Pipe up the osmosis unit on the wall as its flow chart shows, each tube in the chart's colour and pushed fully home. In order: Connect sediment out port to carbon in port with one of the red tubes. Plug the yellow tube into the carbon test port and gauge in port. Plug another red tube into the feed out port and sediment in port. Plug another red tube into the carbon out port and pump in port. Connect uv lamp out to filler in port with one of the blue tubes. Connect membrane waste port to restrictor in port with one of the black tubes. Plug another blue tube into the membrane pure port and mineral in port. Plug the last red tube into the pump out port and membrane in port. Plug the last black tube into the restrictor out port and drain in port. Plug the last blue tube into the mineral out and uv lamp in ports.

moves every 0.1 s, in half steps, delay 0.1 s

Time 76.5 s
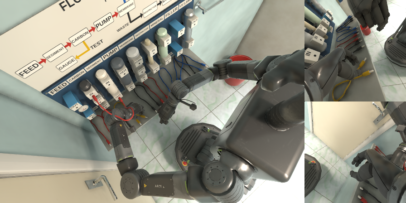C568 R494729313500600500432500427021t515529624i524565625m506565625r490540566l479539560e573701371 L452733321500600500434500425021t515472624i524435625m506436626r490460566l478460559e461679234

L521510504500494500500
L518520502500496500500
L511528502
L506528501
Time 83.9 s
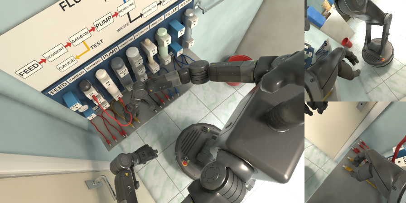C568 R445733317500600500429500429021t515529624i524565625m506565625r490540566l479539560e536677355 L468729261500600500411500455021t514471624i523436625m506435626r490460566l478461559e472657186

hold
R502496501
hold
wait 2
R503506499500498500500
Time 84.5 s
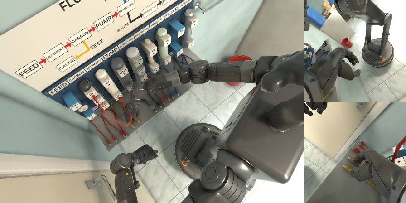C568 R445733317500600500429500429021t515529624i524565625m506565625r490540566l479539560e536677355 L468729261500600500411500455021t514471624i523436625m506435626r490460566l478461559e472657186

R504514498500496500500e495496492
R502526497e492494490
R501528498500496500500e493490489
R503526499e493496489
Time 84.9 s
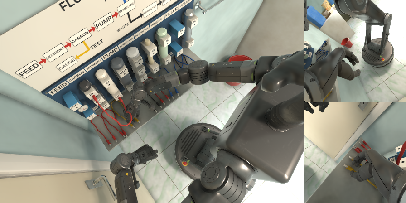C568 R445737317500600500431500428021t515529624i524565625m506565625r490540566l479539560e534677354 L468729261500600500411500455021t514471624i523436625m506435626r490460566l478461559e472657186

R503518499t500503500i500497500m500497500e496496491
Rt500505500i500495500m500495500
Rt500505500i500495500m500495500
Rt500505500i500495500m500495500
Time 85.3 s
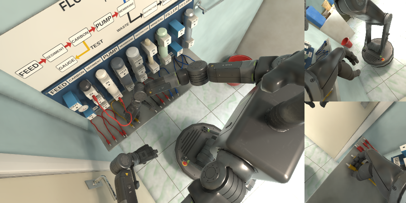C568 R445740317500600500431500427012t515533624i524561625m506561625r490540566l479539560e534676353 L468729261500600500411500455021t514471624i523436625m506435626r490460566l478461559e472657186

Rt500505500i500495500m500495500
Rt500501500i500499500m500499500
Rt500506498i499498499m500498498r500500499l500500499
Rt501511496i499497498m500496497r500500497l501500497
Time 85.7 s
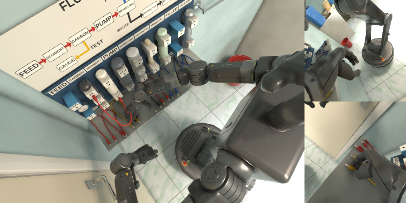C568 R445740317500600500431500427011t515533625i524559626m506559626r490540566l479539560e534676353 L468729261500600500411500455021t514471624i523436625m506435626r490460566l478461559e472657186

Rt501513496i499495498
R507494500t501511496m500495498r500500497l501501497
R514488500t501511496i499494498m500494498r500500497l501500497e506494520
R536486499499502502500l500500498e521494553
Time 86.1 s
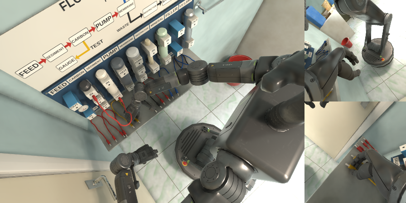C568 R446739317500600500431500427008t515536624i524559625m507559625r491540562l479539556e535676354 L468729261500600500411500455021t514471624i523436625m506435626r490460566l478461559e472657186

R560486498500506500500r500500497l500500498e540502575
R589492497500508500500e560518585
R605496495500508500500t501511497r499500497l500501498
R607504494500506500500 L503496499499502502500
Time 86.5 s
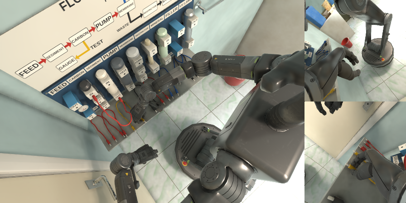C568 R460738317500600500428500430008t515535624i524559625m507559625r490540559l479540554e545678370 L468729261500600500411500455021t514471624i523436625m506435626r490460566l478461559e472657186

R597508492498506499500 L503498499499504502500
R575512493498506499500r500501498l500501498e552528530 L500498504500506500500
R552512497t501508497i499496499m499496498r500501499l500501499e544538509 L494498513500508500500
R527508498t500503499i500499499m500498499l501500500e527532498 L479500537500508500500
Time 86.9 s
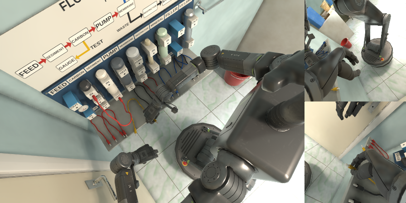C568 R475740315499600500426499433008t515535624i524559625m507559625r490541557l478541552e556683377 L468729261500600500409500458021t514471624i523436625m506435626r490460566l478461559e472658187

Rt500499500i500501500m500501500r500499501l500499501 L461504563499510502500
Rt500499500 L442508593500510500500
R501500503498500499500t500498500i500502500m500502500 L429508614500510500500
R499502506489500491500t500498500i500503500m500503500 L423510627500508500500
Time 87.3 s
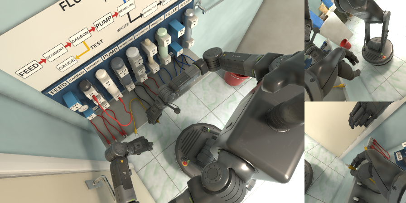C568 R476741315500600500426500433012t515533624i524560625m507560625r490540558l478540552e557685377 L458730277501600500407501463021t514471624i523436625m506435626r490460566l478461559e465670203

R497504508478500482500t500494500i500506500m500506500r500500502l501500502 L420510627499506502500
R493504512466500472500l501499504 L424508622501504503500
R492506514458500465500r500501505l500500503 L430506607501504503500
R491506511460500463500r500500504l500500502 L445504581
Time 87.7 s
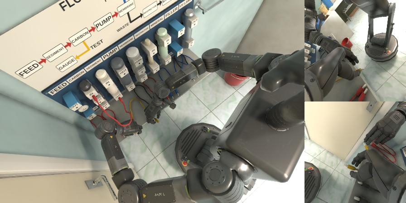C568 R475742316513598484425499433022t515528624i524565625m507566625r490540560l479539555e556686376 L445732297501600500406501466021t514471624i523436625m506435626r490460566l478461559e460675225

R494504506467500470500r500500502l500500502 L462502554
R499500502480500483500r500500502 L481500526
R503498499493500493500r500500502l500500502
hold
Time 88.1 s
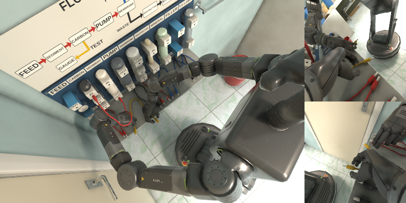C568 R475742317530589466425499433023t515528624i524566625m507566625r490540564l478539558e551687369 L438733307500600500406500467021t514471624i523436625m506435626r490460566l478461559e459674242

R503498499r500500502l501500502
hold
hold
hold
R504498500498492499500 L509498494500502500500
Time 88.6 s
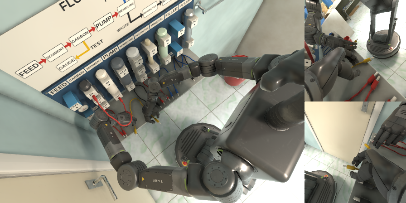C568 R475743317530589467425500433023t515528624i524566625m507566625r490540566l479539560e551687369 L438733307500600500406500467021t514471624i523436625m506435626r490460566l478461559e459674242

R507498500497486498500t500503500i500498500m499497500 L516498486500506500500
R504496500497488498500t500505500i500496500m499495500 L524500477500510500500
Ri500496500m500495500 L528504470500514500500
Rt500504500i500496500m500495500 L530514471500514500500
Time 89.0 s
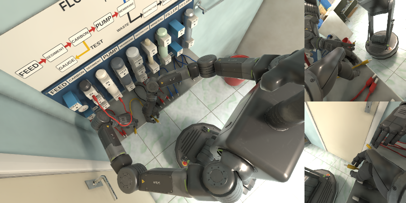C568 R475742317533589467430500429016t515532624i524563625m506562626r490540566l479539560e549686367 L441733303500600500404500473021t514471624i523436625m506435626r490460566l478461559e459675238

Rt500504500i500496500m500495500 L526524474500512500500
Rt500504500i500496500m500494500 L518530486
Rt500504500i500495500m500494500 L510528492500504500500
Rt500499500i500495500m500500499 L504520498
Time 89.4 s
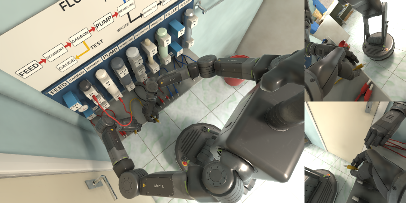C568 R475742317533589467430500429009t515534625i524559625m506558626r490540566l479539560e549686367 L444738300500600500402500478021t514471624i523436625m506435626r490460566l478461559e460677235

Rt500502499i500498500m500498499 Lt501497500i500501500m500504499
Rt500508498i499499499m500496498r500500499 Lt501495500i500503500m500506499
Rt501513497i499498499m500494498r500500497l500500497 Lt500495500
Rt501511497 Lt500495500i500503500m500505500
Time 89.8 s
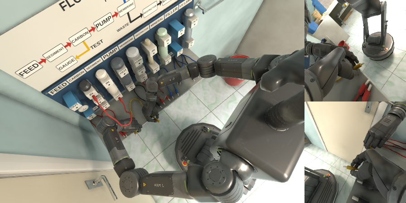C568 R475742317533589467430500429008t515534625i524557626m506557626r490540566l479539559e549686367 L444740299500600500402500478014t515468624i523437625m506440625r490460566l478461559e460678235

Ri499496498m499494497r500500497 Lt499500500i500503500m500499500
R503498499i499495498m499493497r500500497l501500498 Lt500501500i500503501m500499500
Rt500510497r500500497l501501498 L502498501i500503501
Li500505500
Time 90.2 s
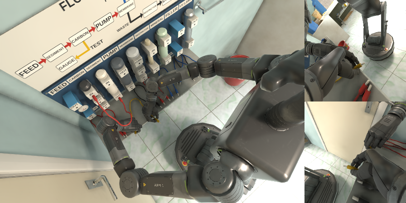C568 R475742317533589467430500429007t515535625i524557625m506556626r490540562l479540556e549686367 L445740299500600500402500478013t515468625i524441626m506439625r490460566l478461559e460678235

Rr500500497l500500498 Li500507500
Lt500496499i500502499m500501499
Rr500501497l500500498 Lt501491498i499503498m500503499r500500499l501500499
Lt502487496i499504497m500505498r500500497l501500497
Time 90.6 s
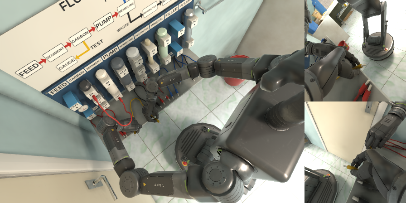C568 R475742317533589467430500429007t515535625i524557625m506556626r490540558l479540553e549686367 L444740299500600500402500478010t515467624i524443626m506440625r490460566l479461559e460678236

Lt502487496i499506498
Rr499501499l500501499 L504492500500498500500m499505498r500500497
L505488496500496500500t501490497i498507498r500500497l501500498
L506484490499488502500t501493498i498505498m500504499l501499498
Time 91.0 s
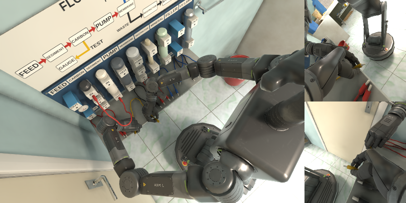C568 R475742317533589467430500429007t515535625i524557625m506556626r490541557l478541552e549686367 L445739299500600500403500477009t515466624i524443626m506441625r490460562l479461556e460677235

Rr500501499l500501499 L509486482499480502500r500500497l500500498
L510494476500474500500i499505498m500503499r500500497l500500498
L511504474500472500500l500500498
L511512479501474498500
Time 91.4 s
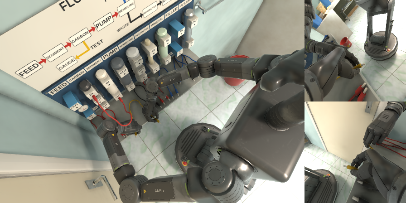C568 R475742317533589467430500429007t515535625i524557625m506556626r490542556l478542551e549686367 L446739295500600499407499463009t515466624i524443625m506441625r490460559l479460553e461677226

L508512486500480500500t501494499i499504499r500499499
L505508492t500498500i500501500m500501500r500499500
Lt500501500i500499500m500499500r500500501l500500501
Li500499500m500498500
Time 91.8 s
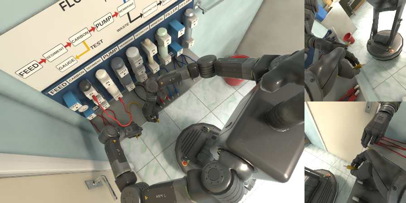C568 R475742317533589467430500429007t515535625i524557625m506556626r490542556l478542551e549686367 L447741293500600499411500455011t515467625i524442626m506440625r491459558l479460553e462678222

Lt500502500i500498500m500498500
Lt500502500i500497500m500497500
Lt500505500i500493500m500495500r500500501l500500501
Li500493500r500500503l500500502
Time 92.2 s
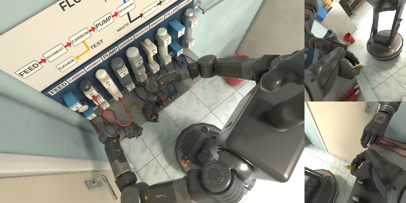C568 R475742317533589467430500429007t515535625i524557625m506556626r490542556l478542551e549686367 L447741293500600499411500455015t514469625i524440626m506437625r491460559l479460554e462678222

Lr500500504
Lr500500504l500500502
Lr499500503
Ll500500502
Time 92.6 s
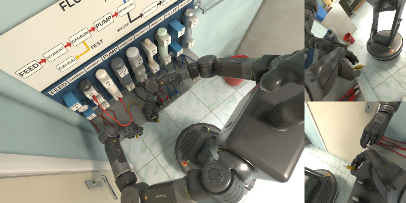C568 R475742317533589467430500429007t515535625i524557625m506556626r490542556l478542551e549686367 L447741293500600499411500455024t514473624i524434626m506434625r491460564l478460556e462678222

L502498501498500499500r500500502
L501500506490500494500l500500502
L499502509476498485500r500500501
L496506514460498477500
L495506516450500474500
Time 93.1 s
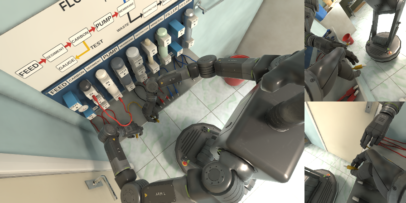C568 R475742317533589467430500429007t515535625i524557625m506556626r490542556l478542551e549686367 L447741294506599490411501454024t514473624i524434626m506434625r490460566l478460559e461678232

L495506516451502476500l501501501
L497502512460502485500
L501500506476500492500
L502498501489500498500
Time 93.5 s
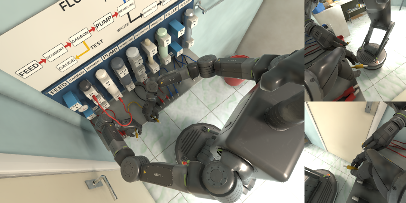C568 R475742317533588467430500429007t515535625i524557625m506556626r490542556l478542551e549686367 L446742296520590462411501455024t514473624i524434626m506434625r490460566l479461559e461677253

hold
hold
hold
hold
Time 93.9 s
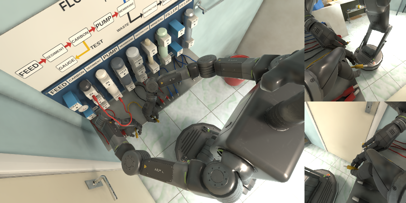C568 R475742317533589467430500429007t515535625i524557625m506556626r490542556l478542551e549686367 L446742295520589460411500455024t514473624i524434626m506434625r490460566l479461559e462677254

hold
L503496499500506500500
L504496498500514500500
L504496500500518500500
L504498500498518499500
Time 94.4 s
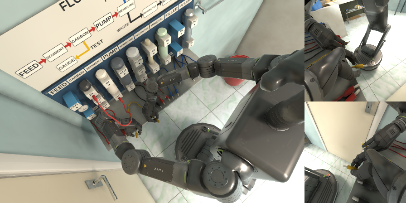C568 R475742317533589467430500429007t515535625i524557625m506556626r490542556l478542551e549686367 L446742295518589459408500460024t514473624i524434626m506434625r490460566l479461559e462676256

L504498500498512499500
hold
hold
Lt501497500i500504500m500503500
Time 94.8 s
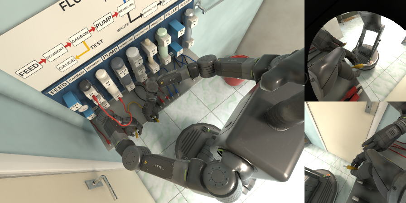C568 R475742317533589467430500429007t515535625i524557625m506556626r490542556l478542551e549686367 L446742295516589457406500466024t514473624i524434626m506434625r490460566l479461559e462676258

Lt501494500i500506500m500505500
Li500507500m500505500
Lt500495500i500507500m500505500
Lt500496500i500507500m500505500
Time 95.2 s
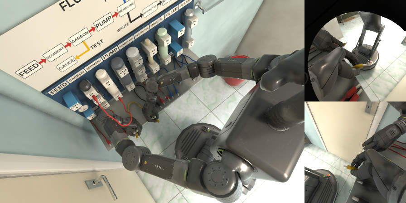C568 R475742317533589467430500429007t515535625i524557625m506556626r490542556l478542551e549686367 L446742295516589457406500466012t515467624i524441626m506440625r490460566l479461559e462676258

Lt500496500i500507499m500505500
Lt500501500i500502499m500506500
Lt500495499i499504499m500502499
Lt501490497i499504499m500502498r500500498l500500499
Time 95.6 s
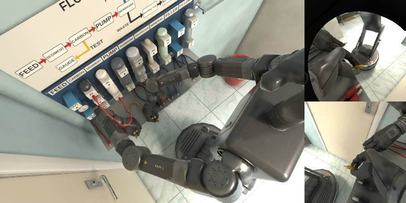C568 R475742317533589467430500429007t515535625i524557625m506556626r490542556l478542551e549686367 L446742295516589457406500466009t515468625i524445626m506444626r490460566l479461559e462676258

Lt501486495i499505498m500503497r500500497l501500497
Lt501490497m500503498
Lt501490497i498506498m499505498r500500497l501500497
Lr500500497
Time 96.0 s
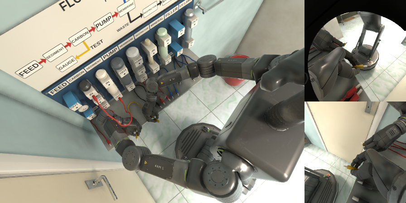C568 R475742317533589467430500429007t515535625i524557625m506556626r490542556l478542551e549686367 L446742295516589457406500466007t515466624i524445626m507442625r490460563l479461557e462676258

Ll500500498
Li499507498r500500497l500500498
Ll500499498
Lt501489497r500499497l500499498
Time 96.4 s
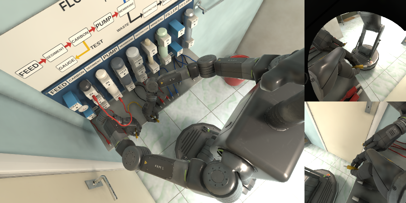C568 R475742317533589467430500429007t515535625i524557625m506556626r490542556l478542551e549686367 L446742295516589457406500466007t515466624i524445626m506443625r490460560l479461554e462676258

Ll500499498
Lm500505498r500499498
Lt502488497r500499499l500499499
Lr500499499l500499499
Li498507497m500506497l500499499
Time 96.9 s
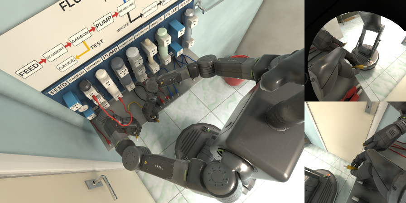C568 R475742317533589467430500429007t515535625i524557625m506556626r490542556l478542551e549686367 L446742295516589457406500466007t514466625i524445626m506443626r490459557l478459552e462676258

L503498499t502487496i498508497r499499499
hold
Lr500498499
Lt502486496
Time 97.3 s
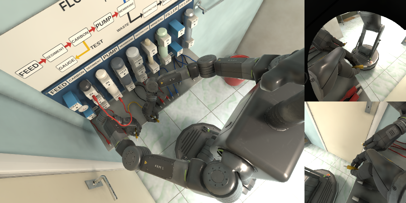C568 R475742317533589467430500429007t515535625i524557625m506556626r490542556l478542551e549686367 L446742295516589457406500466006t515466625i524446626m506443625r490457556l478458551e462676258

R506496499t501514496i499494499m500492497r500501500 L505496496t502482494i498510496m500508496
R509494494t501515495i499494498 L510492492t502481493i497510496m499509496
R514486485 L515488483m499509496
R520478475501496503500i498494498m499491496 L520482475502502501500
R525466468502492508500 L521478466507506504500
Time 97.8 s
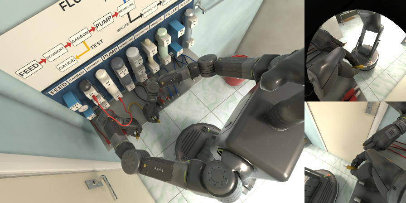C568 R477741314533589467430499428006t515535625i524557625m506556626r490543556l478542551e550686369 L448741292515589457406500466005t514465624i523446626m506443625r490457556l478458551e461677251

R526456462506486518500 L521470459515512507500
R520442456509478531500 L520464453527522510500
R515434450512468545500 L512460451538532514500
R506426449517460560500 L502458452550546522500
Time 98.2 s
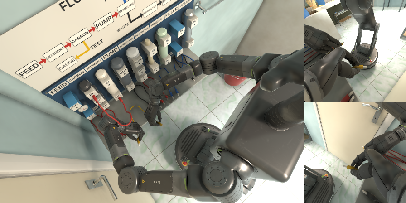C568 R480731307520595476442492419006t515535625i523557626m506556626r490543556l478542551e552685373 L450735285504595471402498479005t514465624i523446626m506443625r490457556l478458551e459675232

R497424451520452569500 L490458456557556526500
R487422457527446578500t501516495i499493497m500491496 L478460463560570533500
R478424460531442583500 L468462468561580538500
R472428461534440585500t502518494i499492497m500490495 L459464475557588545500
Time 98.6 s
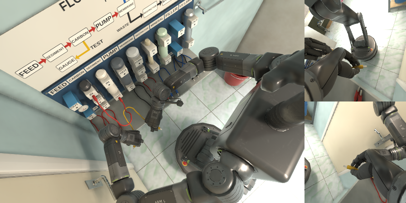C568 R476717299477597492478487403006t515535625i524557625m506556626r490543556l478542551e550680375 L445728279480597512404478517005t514465624i523446626m506443625r490457556l478458551e461668212

R468432461536438586500t502519493m499489495 L454462476552594549500
R467434458540438586500 L451460476544598554500
R467438455544440584500i498492497 L449458475537602558500
R465442454548444582500t501517494i498493497m499491495 L451458476528600560500
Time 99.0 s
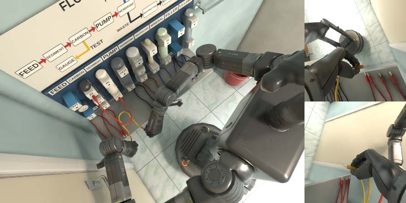C568 R469706292435576496515508401006t516535625i524557625m506556626r490543556l478542551e546675374 L437722276471581552435444552005t514465624i523446626m506443625r490457556l478458551e464661199

R463446453549448576500t501514496i498494498m500492496e459450479 L453460480520596562500
R463452453554454572500t501516495i498493498m500491496e456446472 L450460490511590561500
R464456456557460567500t501514495i499494498m500492496 L446460504503584559500
R465464462560468559500t501515495i499493498 L439464523498572553500
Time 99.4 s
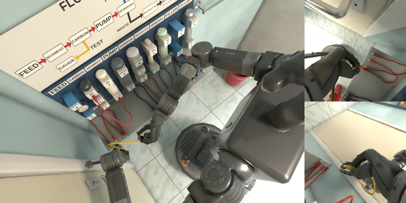C568 R460695283409539489532551420006t516535625i523557626m506556626r490543556l478542551e539666371 L427714274483563576500423564005t515465624i523446626m506444625r490457556l478458551e470652187

R463468472561474553500t501516495m499491496 L432468540497558546500
R458474488560482547500 L431476558497542536500
R450482511557492540500t500514495e474478462 L430484570496528526500
R446490534551500532500e484498469 L436490576496516514500
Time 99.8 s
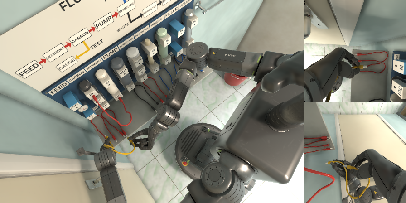C568 R450688278402509484515589457006t516535625i524557626m506556626r490543556l478542551e530657362 L413708283494562578546432557005t515465624i523446626m506444625r490457556l478458551e467656193

R443496554540508523500e493518477 L443494575
R439502571532514517500 L452496569
R439506579525516513500 L461498558
R435506585521516511500 L473496542
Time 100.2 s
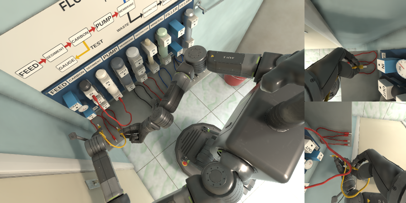C568 R438688291400499492501598479006t516535625i524557626m506556626r490543556l478542551e530659360 L403708297496562578549433556005t515465624i523446626m506444625r490457556l478458551e460662207

R435506585515514510500 L485496524
R438504584514512508500e497492498 L495498511
R445504577510510506500e497492498 L501498503501500503500
R454500566507506504500e497488501
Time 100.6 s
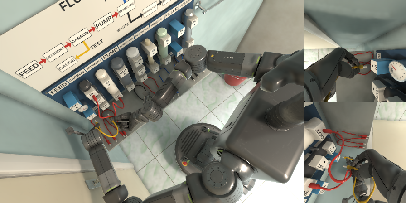C568 R426689306400494499494599489006t516535625i524556626m506556626r490543556l478542551e530658360 L400708300495562578549433556005t515465624i523446626m506444625r490457556l478458551e459663211

R464500553503504502500
R476496539
R486496522
R495496508
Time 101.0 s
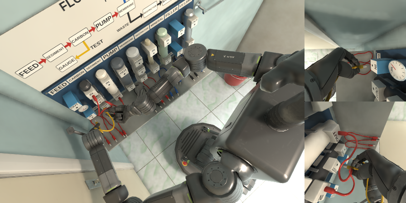C568 R420689314400493501493599490006t516535624i524556626m506556626r490543556l478542551e530657360 L400708300495562578550434556005t515465624i523446626m506444625r490457556l478458551e459663211

hold
hold
hold
hold
R502498504t501517494i498493497m500490495 L501496503t502478492i498512495m500510495
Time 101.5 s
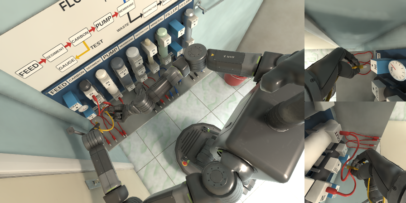C568 R420689315400493501493599490006t516535624i524556626m506556626r490543556l478542551e530656360 L400708300495562578550434556005t515465624i523446626m506444625r490457556l478458551e459663211

R501496506 L499498506502498501500
R498496511497502501500 L494498510t503477491
R494496513 L492498514504498500500
R492498516 L490496515
